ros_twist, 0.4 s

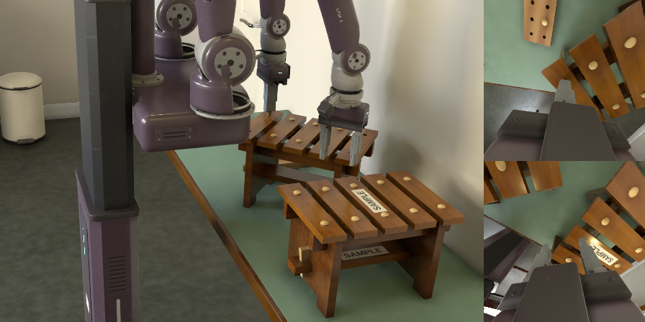R 319 -219 253, 1 1 -100, 72 -70 0, 56. L 316 169 225, 1 0 -100, 0 -100 0, 0. Base. Camera -352 -1385 842, 33 85 -42, 94 -34 5

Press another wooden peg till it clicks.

right_twist: {linear: {x: 0.000, y: 0.000, z: 0.000}, angular: {x: 0.00, y: 0.00, z: 0.00}}
right_gripper: {position: 0.056}
left_twist: {linear: {x: 0.000, y: 0.000, z: -0.023}, angular: {x: 0.00, y: 0.00, z: 0.00}}
left_gripper: {position: 0.000}
cmd_vel: {linear: {x: 0.000, y: 0.000}, angular: {z: 0.000}}
